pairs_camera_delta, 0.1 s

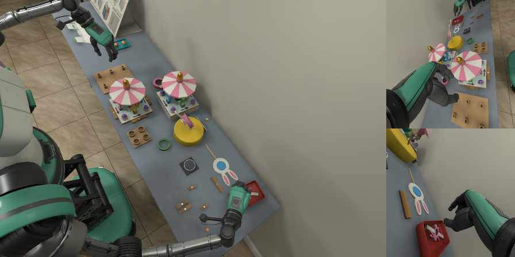R 196 254 881, 42 -1 91, 13 -99 -7, 12, tips 15 28 125, 15 66 126, 7 43 74, -10 40 66, -21 40 59. L -390 -323 934, -14 48 86, -92 -38 7, 44, tips 15 -17 124, 23 -76 125, 7 -77 125, -10 -40 66, -22 -39 59. Base. Camera 950, 13 -49 -86

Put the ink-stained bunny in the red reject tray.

R: position x=-8 y=-15 z=-43 rotation rx=+0.1 ry=-0.1 rz=-0.1 grip=+1 thumb thumb_x=+0 thumb_y=+0 thumb_z=+0 index index_x=+0 index_y=+0 index_z=+0 middle middle_x=+0 middle_y=+0 middle_z=+0 ring ring_x=+0 ring_y=+0 ring_z=-1 little little_x=+0 little_y=+0 little_z=+0 | L: position x=+0 y=+0 z=+0 grip=+1 thumb thumb_x=+0 thumb_y=+0 thumb_z=+0 middle middle_x=+0 middle_y=+0 middle_z=+0 ring ring_x=+0 ring_y=+0 ring_z=+0 little little_x=+0 little_y=+0 little_z=+0 | base forward=+0 left=+0 turn_left=+0.0
